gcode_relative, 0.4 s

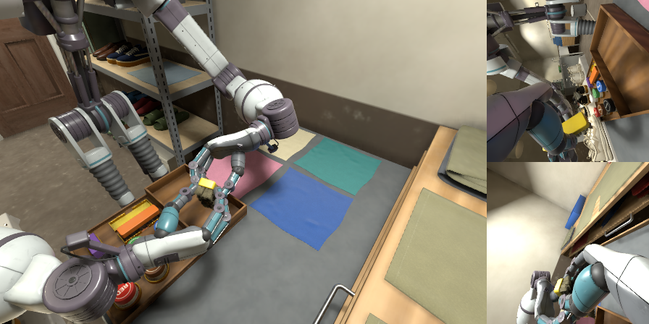R 561 -164 240, -25 97 8, 96 26 -15, 29, tips 22 32 153, 30 81 154, 6 82 155. L 540 -118 204, 20 -89 -41, 96 27 -13, 31, tips 21 -30 154, 30 -81 155, 6 -81 155. Base. Camera 804 -412 606, -39 66 -64, 87 50 -2

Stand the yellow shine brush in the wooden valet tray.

T1 G91 G1 X0.0 Y0.0 Z0.0 A0.0 B0.0 C0.0 S27.2
T1 M100 (thumb) -1.0 -16.4 3.9
T1 M100 (index) 0.4 9.7 2.6
T1 M100 (middle) -0.2 5.0 1.5
T2 G91 G1 X0.0 Y0.0 Z0.0 A0.0 B0.0 C0.0 S14.4
T2 M100 (thumb) 1.3 -9.0 -2.5
T2 M100 (index) 0.2 6.7 -1.6
T2 M100 (middle) 0.9 4.4 -1.0
